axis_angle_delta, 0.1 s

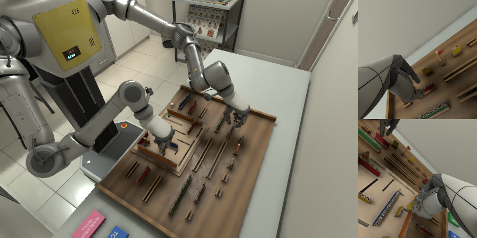R 599 -129 99, -5 -12 -99, 100 0 -5, 0, tips 17 41 134, 18 58 136, 7 48 68, -11 47 60. L 791 118 75, 0 0 -100, -100 0 0, 7, tips 16 -34 134, 17 -67 136, 7 -47 80, -11 -43 71. Base. Camera 865 -427 698, -35 55 -76, 86 50 -3

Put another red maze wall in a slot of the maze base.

right position: 0.0 0.0 -0.2; rotation: -1.00 0.01 0.01 0.2; gripper: 0.0; thumb: 0.1 1.3 -0.4; index: 0.2 -1.2 -0.4; middle: 0.0 -0.1 0.0; ring: 0.0 -0.1 0.0
left position: 0.0 0.0 -0.2; rotation: 0.10 -0.98 0.15 0.1; thumb: 0.0 0.0 0.0; index: 0.0 0.0 0.0; middle: -0.1 0.0 0.0; ring: 0.0 0.0 0.0
base: 0.0 0.0 0.0
